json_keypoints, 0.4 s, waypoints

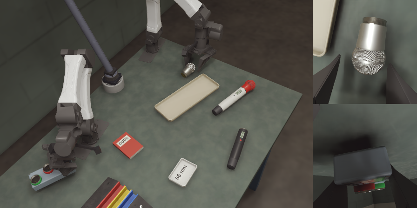R 59 -474 892, -38 -52 -76, 80 -60 0, 62. L 307 226 879, 0 -17 -98, -94 33 -6, 75. Camera 704 -859 1960, -32 57 -76, 91 42 -7
{"right": {"points": [105.0, -411.3, 983.2, 26.1, -449.2, 891.4, 91.8, -498.0, 891.7]}, "left": {"points": [306.5, 246.9, 996.7, 262.3, 241.6, 875.7, 351.4, 210.3, 881.4]}}

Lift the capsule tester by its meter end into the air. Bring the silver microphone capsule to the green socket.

{"right": {"points": [107.8, -410.1, 994.5, 32.0, -451.2, 903.5, 89.5, -494.3, 903.5]}, "left": {"points": [319.7, 281.1, 984.5, 261.1, 238.0, 878.0, 352.6, 214.1, 879.3]}}
